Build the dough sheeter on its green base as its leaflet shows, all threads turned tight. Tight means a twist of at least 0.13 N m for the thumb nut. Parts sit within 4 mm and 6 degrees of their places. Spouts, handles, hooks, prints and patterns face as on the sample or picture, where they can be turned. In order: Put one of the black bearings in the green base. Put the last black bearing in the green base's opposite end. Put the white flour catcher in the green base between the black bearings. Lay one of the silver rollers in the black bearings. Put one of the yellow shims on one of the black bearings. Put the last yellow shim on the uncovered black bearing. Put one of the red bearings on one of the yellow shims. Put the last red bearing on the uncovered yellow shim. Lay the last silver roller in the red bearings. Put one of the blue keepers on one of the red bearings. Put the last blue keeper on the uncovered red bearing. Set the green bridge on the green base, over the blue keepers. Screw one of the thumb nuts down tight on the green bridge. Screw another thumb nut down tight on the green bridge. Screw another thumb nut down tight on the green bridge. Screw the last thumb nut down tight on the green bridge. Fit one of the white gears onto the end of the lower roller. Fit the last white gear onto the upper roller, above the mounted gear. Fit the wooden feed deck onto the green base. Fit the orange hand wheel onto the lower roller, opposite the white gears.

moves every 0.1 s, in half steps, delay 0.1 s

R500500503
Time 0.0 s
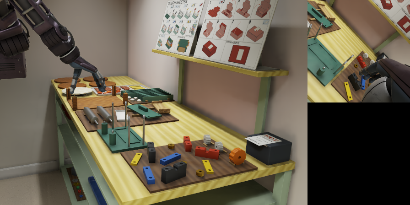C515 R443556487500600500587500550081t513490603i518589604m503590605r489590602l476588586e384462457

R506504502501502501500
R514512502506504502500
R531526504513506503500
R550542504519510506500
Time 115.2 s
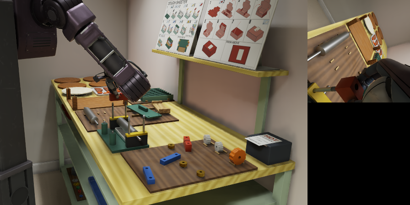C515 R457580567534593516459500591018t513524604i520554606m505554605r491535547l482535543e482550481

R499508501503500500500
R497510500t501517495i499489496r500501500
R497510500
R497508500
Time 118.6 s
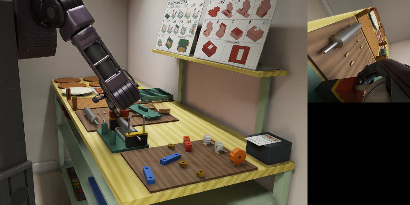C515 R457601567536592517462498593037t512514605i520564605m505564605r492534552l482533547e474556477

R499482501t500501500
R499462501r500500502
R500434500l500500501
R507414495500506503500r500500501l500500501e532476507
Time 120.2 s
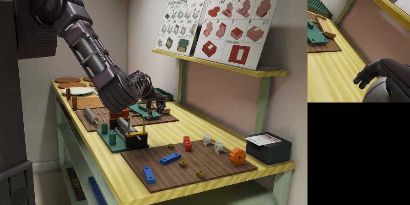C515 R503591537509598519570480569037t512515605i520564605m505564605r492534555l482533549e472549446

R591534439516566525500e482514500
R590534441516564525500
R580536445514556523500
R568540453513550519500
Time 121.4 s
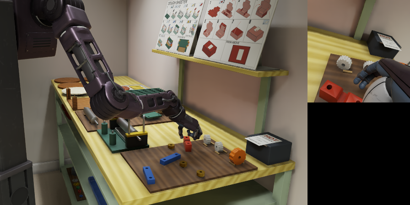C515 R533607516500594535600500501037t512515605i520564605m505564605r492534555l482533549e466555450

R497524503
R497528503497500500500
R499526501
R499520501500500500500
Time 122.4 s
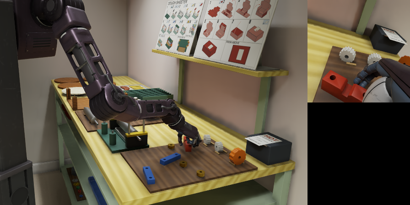C515 R533614517500594534600500501037t512515605i520564605m505564605r492534555l482533549e465557453

Rt500505500i500494500m500495500
Rt500505500i500494500m500495500
Rt500504500i500494500m500495500
Rt500505500i500494500m500495500
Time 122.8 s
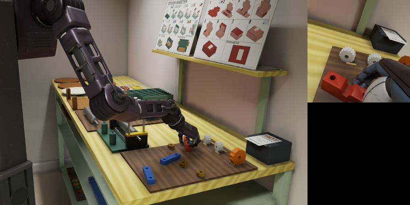C515 R533614517500594534600500501025t513520605i520558606m505558605r492534555l482533549e465557453

Rt500502500i500498500m500495500
Ri500498500m500499500
Rt501508498i499495499m500498499r500500499
Rt501515496i499492498m500495498r500500497l500500498
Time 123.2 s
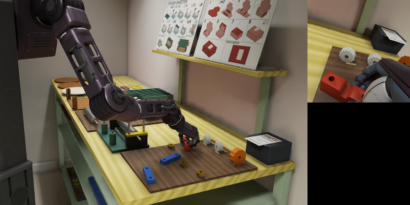C515 R533614517500594534600500501020t513522605i520554606m505554606r492534555l482533549e465557453

Rt502518494i499491497m500493497
hold
R499490501t502518495i498489497m499491497r500500498l501500498
R499476501t502517495r500500498
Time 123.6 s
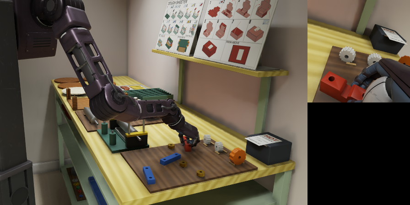C515 R533614517500594534600500501018t513524604i520554606m505554605r492534553l482533547e465557453

R500466500r500500498l500500498
R499464499
R497470500r500500498l500500498
R499484501
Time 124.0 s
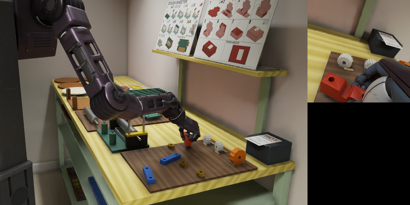C515 R533608517500594534600500500018t512523605i520553606m504554605r492534550l482533545e466556451

hold
Rr500501498l500501499
hold
R497494500e505490497
R497480500e505476497
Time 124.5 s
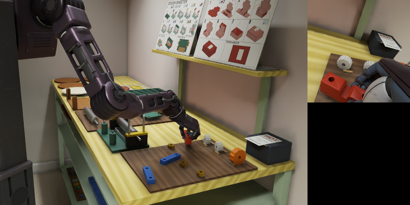C515 R533607517500594534600500501018t512523605i520553606m504554605r492535548l482534544e466556450

R499464501e503462497
R499452501e501456499
R497448503e503454497
R497450500e503456497
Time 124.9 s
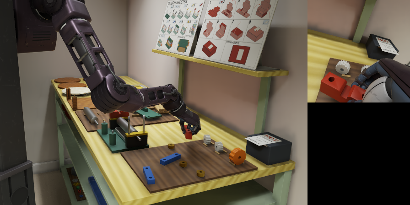C515 R534600517500594534600500501018t512523605i520553606m504554605r492535548l482534543e467549450

R497458500e500458500
R499474501e499464504
Re499482504
R499498501
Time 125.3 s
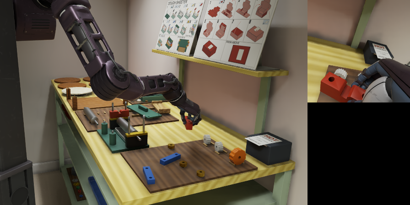C515 R533592517500594534600500501018t512523605i520553606m504554605r492535548l482534543e467540450

hold
hold
hold
B501502500
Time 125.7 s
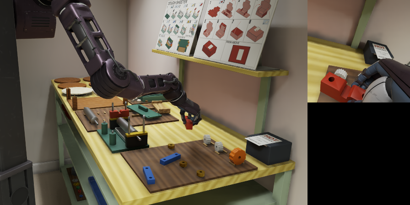C515 R533592517500594534600500501018t512523605i520553606m504554605r492535548l482534543e467540450

B503508500
B506516500
B510526500
B513535501
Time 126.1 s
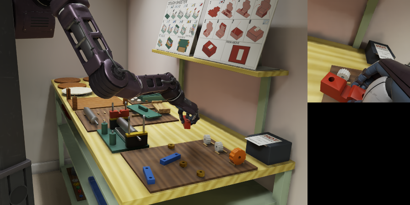C515 R531592520499594534600500501018t512523605i520553606m504554605r492535548l482534543e465540453

B516542501
B518548500
B521555500
B523560501
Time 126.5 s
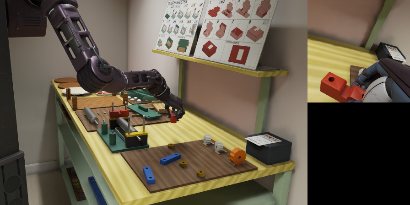C515 R518592536500594534600500501018t512523605i520553606m504554605r492535548l482534543e453540467

B524563501
B524564501
B525565500
B525565500
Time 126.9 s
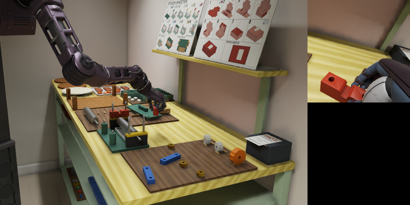C515 R499592560499594534600500501018t512523605i520553606m504554605r492535548l482534543e436540489

B524562501
B522559501
Rt501517495r500501499l500501499 B521554501
B518549500
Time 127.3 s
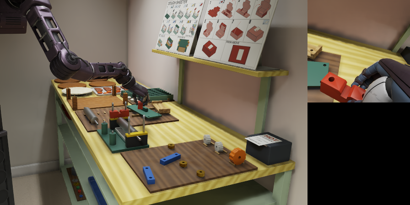C515 R482592582499594534600500501018t512523605i520553606m504554605r492535548l482534543e418540512

B516541500
B513534500
B509525501
B506516500
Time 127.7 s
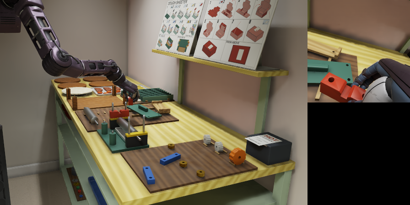C515 R471592596500594534600500501018t512523605i520553606m504554605r492536547l482535542e406540527

B503507500
hold
hold
hold
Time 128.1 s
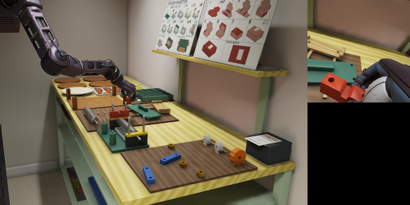C515 R469592598499594534600500501018t512523605i520553606m504554605r492536547l482535542e403540531

hold
hold
hold
hold
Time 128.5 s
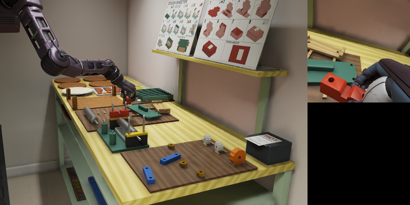C515 R469592598499594534600500501018t512523605i520553606m504554605r492536547l482535542e403540531

hold
hold
hold
R498490490500504500500
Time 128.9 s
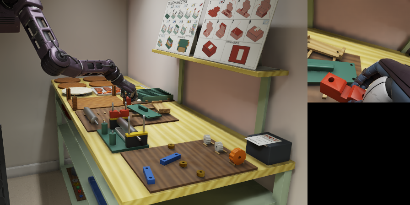C515 R469592598499594534600500501018t512523605i520553606m504554605r492536547l482535542e403540531

R501480474500510500500
R503464452500520500500
R506448430500530500500
R505442416500536500500
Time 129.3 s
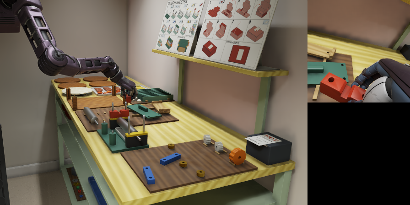C515 R470586591503594534600501491018t512523605i520553606m504554605r492536547l482535542e401539527

R506444409499538499500
R508454403499540499500
R509466399500542500500e475490468
R509480393500546500500e474494472
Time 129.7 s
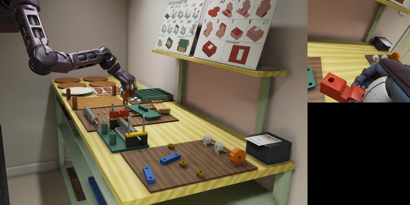C515 R472576571512594532593500463018t512523605i520553606m504554605r492536547l482535542e396537519

R509494393499546499500e473500482
R510500392499546499500e474502487
R509504393500546500500e480502493
R509510393499546501500e486502495
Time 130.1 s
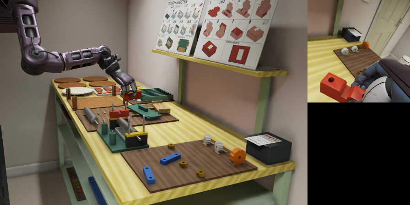C515 R475574548522594526576500435018t512523605i520553606m504554605r492536547l482535542e390536514

R509516396497546500500e493504499
R509518402499542499500e497504503
R510518410499538499500e502502504
R507512434500530500500
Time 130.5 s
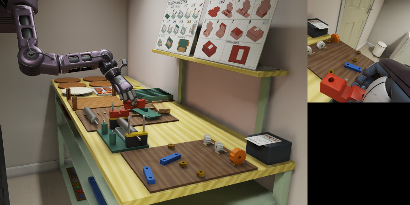C515 R477578525529594518552500415018t512523605i520553606m504554605r492536547l482535542e388537513

R503508460500520500500
R500502484
hold
R499498501
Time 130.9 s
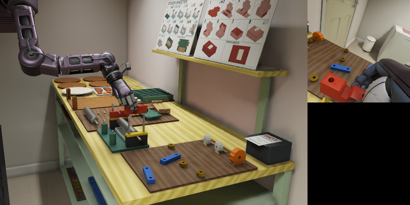C515 R478579517531594515542501409018t512523605i520553606m504554605r492536547l482535542e388537514

hold
R499500501499502499500
R500502503
R500506503500502497500
R500508503500502494500
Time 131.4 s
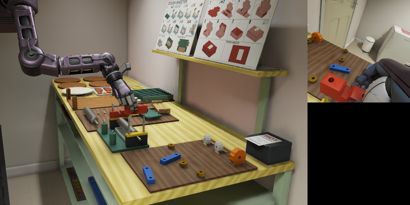C515 R478580517531594514541500409018t512523605i520553606m504554605r492536547l482535542e388537514

R501510501501504493500
R501510501
R499508501500500497500
R499508501
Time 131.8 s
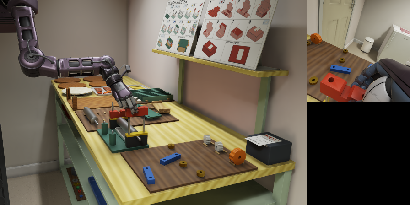C515 R479582517535593514539499408018t512523605i520553606m504554605r492536547l482535542e388539516

R499508501
Rt503517495i499489496m500492496
R497502503
hold
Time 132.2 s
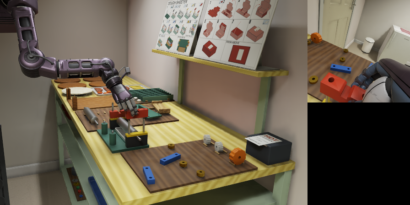C515 R479583517536592514539498408018t512523605i520553606m505553605r492536547l482535542e387539516

hold
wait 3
R500496503
hold
hold
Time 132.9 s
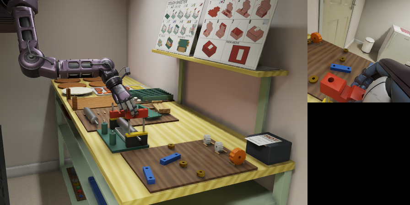C515 R479584517536592514539498408017t512523605i520552606m505553605r492536547l482535542e387539516

R497512503
R497530503501500501500
R499548501
R499558501504500501500
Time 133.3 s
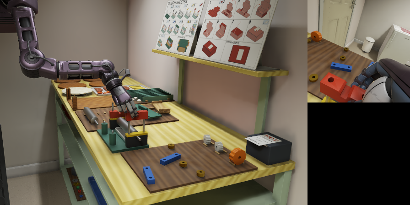C515 R479587517535593514539499408017t512523605i520552606m505553605r492536547l482535542e387540517

R499554501e508504512
R497540503
R499526501
R497516503
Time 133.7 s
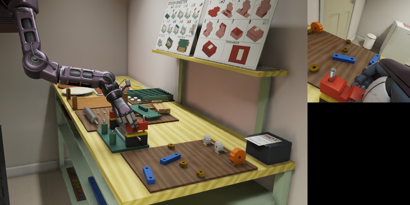C515 R479597517535592516539501408017t512523605i520552606m505553605r492536547l482535542e388541520

R499506501
hold
hold
Rt502513496i498492497m500495498
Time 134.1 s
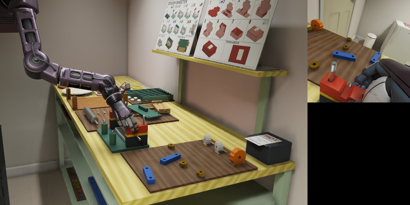C515 R479600517535592516539501408017t512523605i520552606m505553605r492536547l482535542e389542521

Rt500505499i499497499m500498499
Rt500499500i500501500m500501500
Rt500497500i501503500m500503500
Rt500495500i500505500m500505500
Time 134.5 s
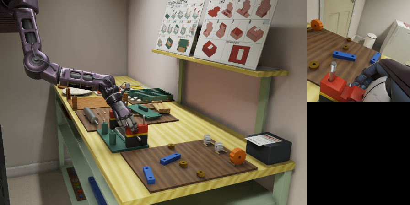C515 R479600517535592516539501408021t512521605i520554606m505554605r492536547l482535542e389542521

Rt500493499i500510499m500508500r500500503l500499503
Rt500497500i500507500m500506501r500499503
Rm500503500r500498506l501498505
Rr500500503l500499502
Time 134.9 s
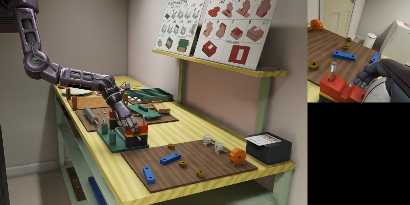C515 R479600517535592516539501408034t512515604i520562605m505562605r492535550l482534545e389542521

R497486503t500501500i500499500r500500503l501498503
R497468503
R500442503r500500502
R500428503l500500501
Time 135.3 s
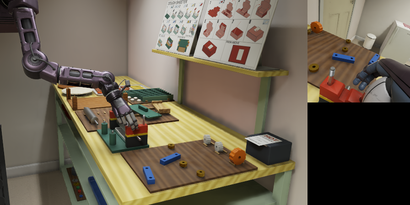C515 R479595517535592516539501408033t512516605i520562606m505562605r492534553l482532548e388541520

R499436501r500500502
R499456501
R500478503r500499501l500501501
hold
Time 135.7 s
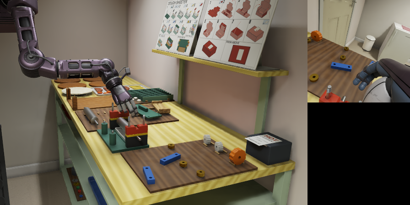C515 R479584517535592516539501408033t512516605i520562606m505562605r492534555l482532549e387539516

R500498503
Re505494494
hold
hold
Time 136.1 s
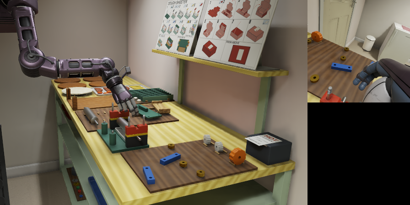C515 R479583517535592516539501408033t512516605i520562606m505562605r492534556l482533550e388539516

R490498515499494501500t500495500i500506500m500506501
R479494530496486502500t500491500i500509500m500509501
R463488550492474501500m500508500
R451484571490464499500
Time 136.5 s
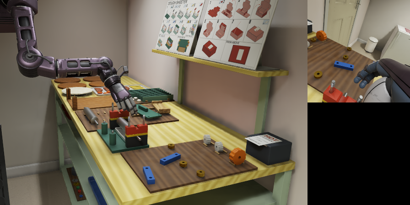C515 R476583521533593516546499411045t512511605i520568606m505568606r492534556l482533550e386539515

R440484586487456499500e460496478
R436484593486452501500e465490477
R435488595486452501500e472490481
R435490595486452501500e478492486
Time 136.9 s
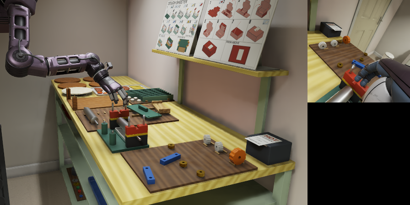C515 R464579539528595517571491430050t512508605i520571606m505571605r492534556l482533550e378538511

R434494596486450501500e484494488
R435498598486450501500e494494492
R437500596487452499500e501498496
R435500598486452501500e507500501
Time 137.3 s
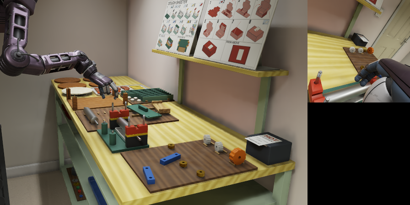C515 R449579558522596515591485461051t512508605i520571606m505571605r492534556l482533550e374537509

R435508595486452501500e512504508
R436518593487452502500
R440538589489454501500
R446554583489458501500
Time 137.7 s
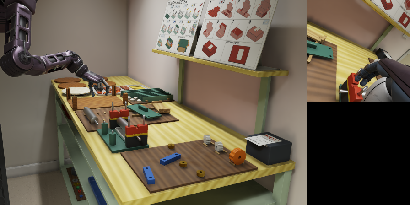C515 R436581578517598512599483495051t512507605i520571606m505571605r492534556l482533550e376538511

R447566578489460501500
R449570575489462501500e511522536
R451570571489464501500e512522540
R456564565492468501500e510520540
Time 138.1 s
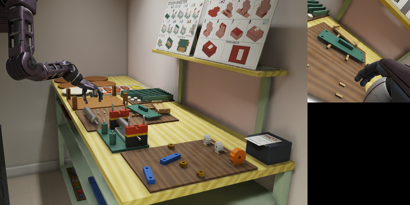C515 R425595594514599508596484525051t512507605i520571606m505571605r492534556l482533550e376543519

R465548549494476500500
R478530531496484502500
R488514516
hold
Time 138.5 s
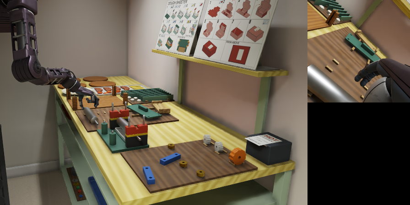C515 R418604602513599505590486540051t512507605i520571606m505571605r492534556l482533550e377547526

hold
R500498500500500500500
R501502501
R504514501
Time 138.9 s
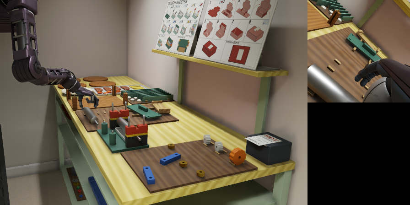C515 R418605602513599505590486541051t512507605i520571606m505571605r492534556l482533550e378547526

R507526504
R506536502500498500500
R504542501
R501540501
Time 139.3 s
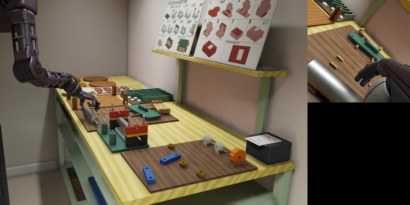C515 R420611603512599505590486541051t512507605i520571606m505571605r492534556l482533550e378548528

R500530503
R499516501
hold
hold
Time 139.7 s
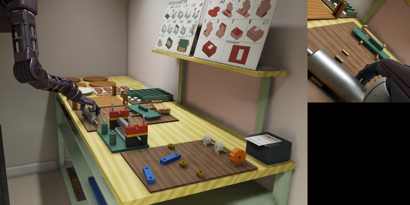C515 R420616603512599506590486541051t512507605i520571606m505571605r492534556l482533550e377549530

R499500501
Rt500505500i500495500m500495500
hold
Rt500505500i500495500m500495500
Rt500504500i500495500m500495500
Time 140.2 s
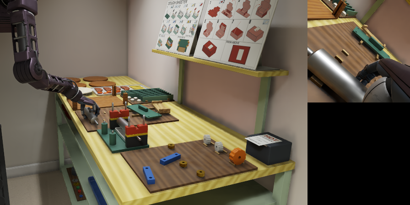C515 R420616603512599506590486541043t512511605i520566606m505567605r492534556l482533550e377549530

Rt500504500i500494500m500495500
Rt500504500i500494500m500495500
Rt500504500i500494500m500495500
Rt500504500i500499500m501500500
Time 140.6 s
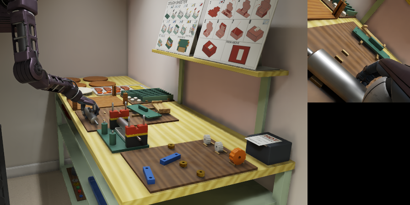C515 R420616603512599506590486541033t512516605i520561606m505562605r492534556l482533550e377549530

Rt500504499i499497499m500498499
Rt501512497i499493498m500495498r500500498l500500499
Rt502519495i499488497m500490497l500500498
Rt502520495i499487497m500489497r500500497l501500498
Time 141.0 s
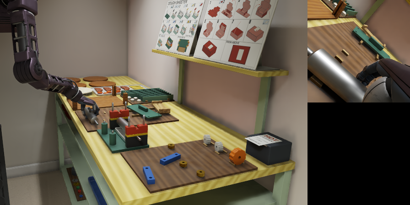C515 R420616603512599506590486541030t513518604i520561605m505561605r492534555l482533550e377549530

R499496501l501500498
R499484501r500500498l501500498
R499466499t502520495r500500498l500500498
R508440491501500499500t502521494r500500498l500500498e519484469
R519418479e531474456
